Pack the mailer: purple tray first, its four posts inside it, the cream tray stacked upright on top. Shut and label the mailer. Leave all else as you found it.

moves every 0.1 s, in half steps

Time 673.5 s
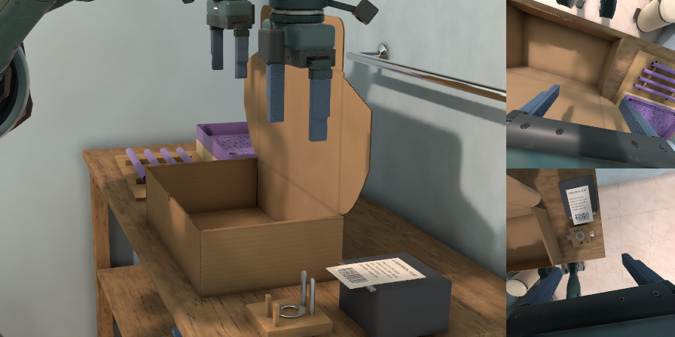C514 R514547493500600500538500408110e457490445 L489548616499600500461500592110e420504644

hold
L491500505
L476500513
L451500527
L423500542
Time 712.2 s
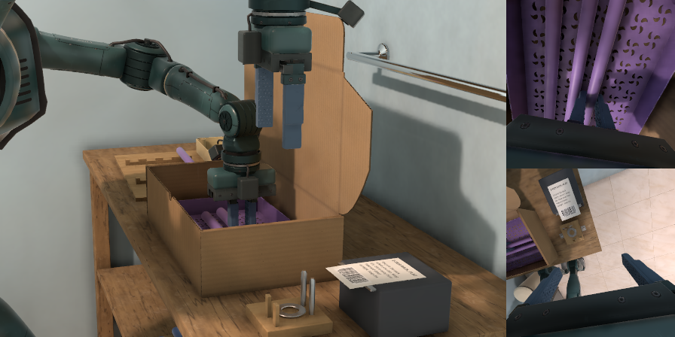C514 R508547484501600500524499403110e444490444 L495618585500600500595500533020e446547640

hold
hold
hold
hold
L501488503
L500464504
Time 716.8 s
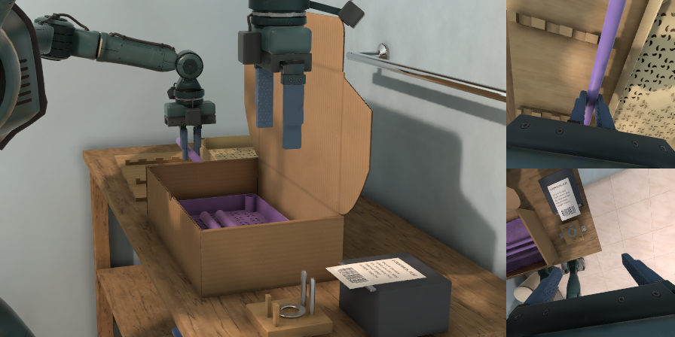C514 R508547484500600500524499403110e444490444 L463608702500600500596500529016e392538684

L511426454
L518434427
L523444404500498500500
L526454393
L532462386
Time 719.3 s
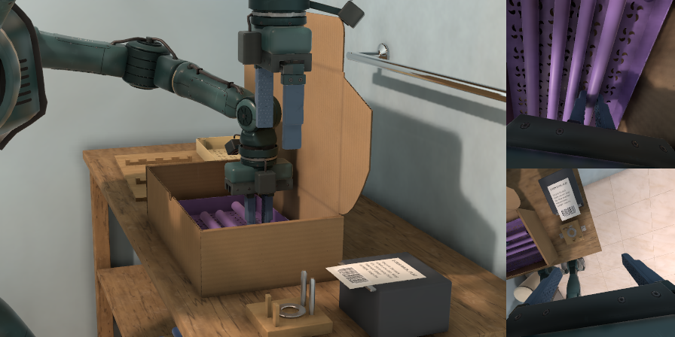C514 R508547484500600500524499403110e444490445 L502617588500600500594500533016e448546637

L500522500500500500510
L500510500500500500507
hold
hold
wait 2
L499488502
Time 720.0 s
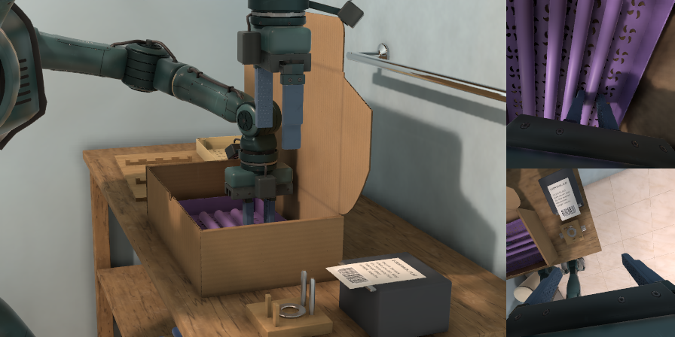C514 R508547484501600500524500403110e444490444 L502618588500600500594500533024e448547636

L499464502
L499426506
L492404516500502500508
L478406540e482448549
L462426568e465458572
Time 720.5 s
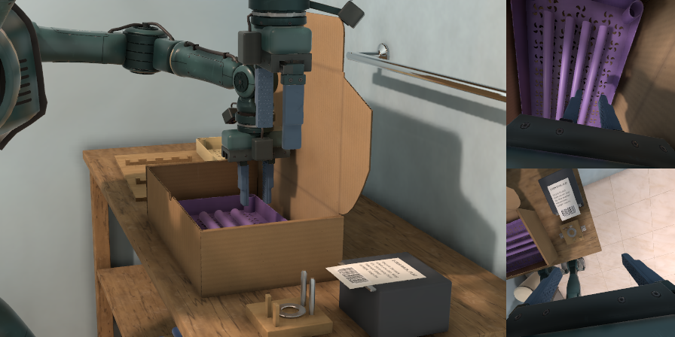C514 R508547484500600500524500403110e444490444 L500600592500600500595500532031e446538643

L450444591500502500500e448468586
L444458604e434474592
L444468613
L447478616
L450486620499502502500
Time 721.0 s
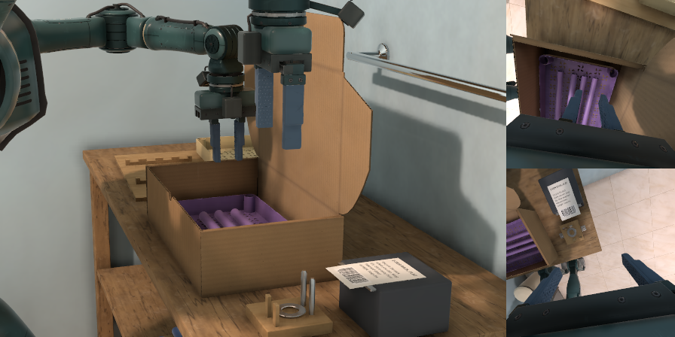C514 R508547484500600500524500403110e444490445 L486589619501600500595499531031e428532667

L450494623
L452500624e409496553
L455500623502502501500e416494543
L458498622e420500536
L464500623e427502526
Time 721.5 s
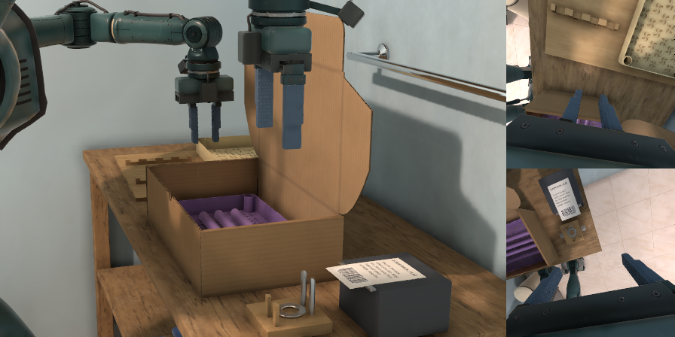C514 R508547484500600500524500403110e444490444 L474587652500600500596500529031e404532681

L479502624e447500516
L497506623e471500508
L517508620500502500500
L529508613
L527508585
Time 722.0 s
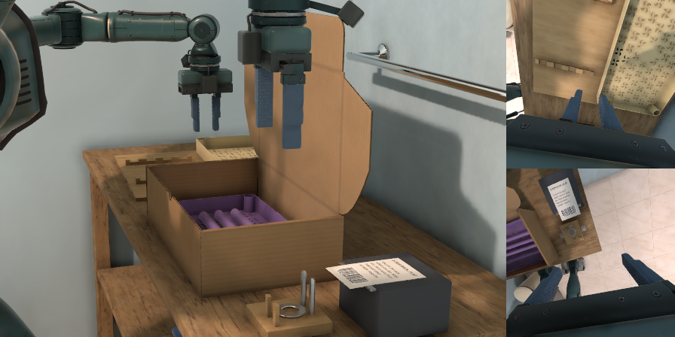C514 R508547484500600500524500403110e444490445 L474589684500600499596500529031e399532682

L520506554
L512502526503500499500
hold
hold
hold
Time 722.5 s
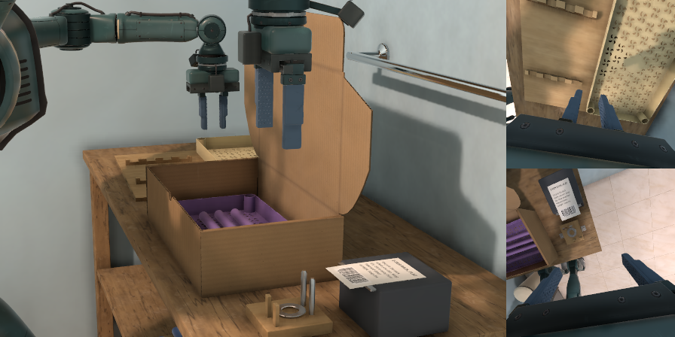C514 R508547484500600500524500403110e444490445 L477590691500600500596500528031e402533681

L498508513
L496520527
L493540550
L490556569500502500500
L490562569
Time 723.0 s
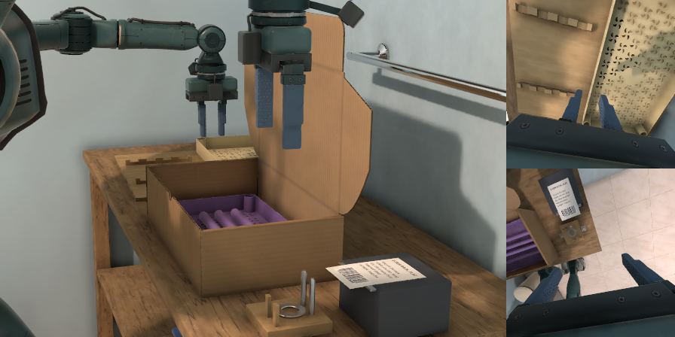C514 R508547484500600500524500403110e444490445 L475597701500600500596500528031e403536681

L492558556
L497550532
L498544513e509510495
L502540501503498499500
L500534500
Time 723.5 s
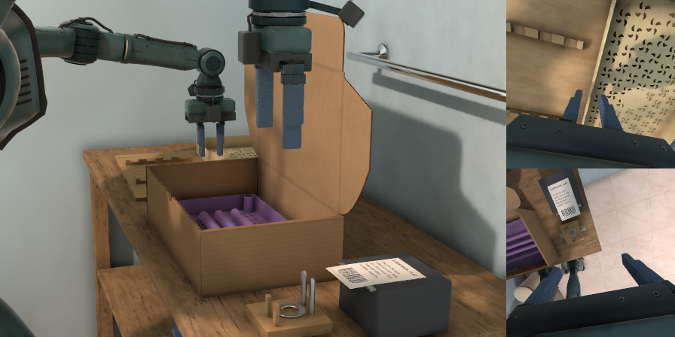C514 R508547484500600500524500403110e444490445 L474611709500600500596500528031e407540679

L500526500500498500500
L500516500500500500468
L500506500500500500500
L500502500
hold
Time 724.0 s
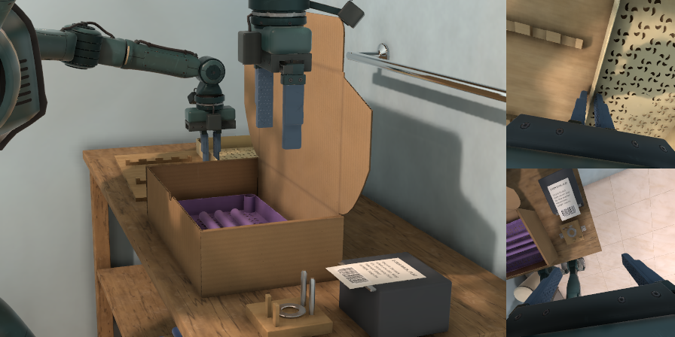C514 R508547484500600500524500403110e444490445 L474615709500600500596500529010e408542679

hold
hold
L500498500
L500488500
L500476500
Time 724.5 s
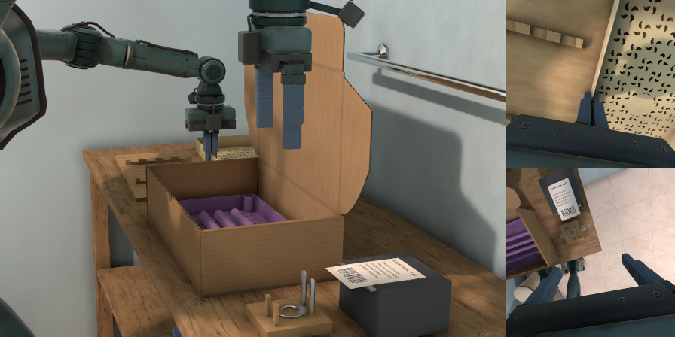C514 R508547484500600500524499403110e444490445 L474614709500600500596500529003e408542679

L493458496
L479446492501498498500
L444444481
L411448472498498499500
L391450464
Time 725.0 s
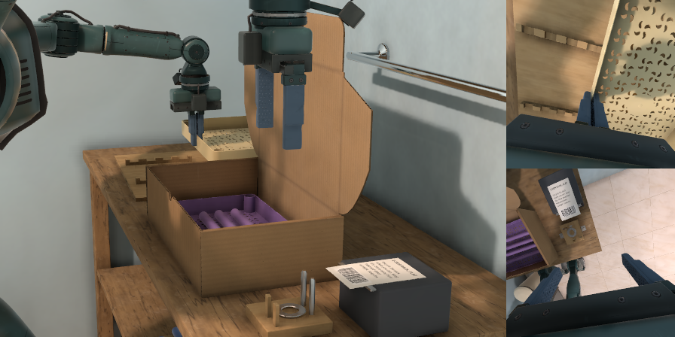C514 R508547484500600500524500403110e444490445 L463601705500600501595499530003e392536684

L384450458
L383450458499498502500
L384452456
L402458445
L429466431498498499500
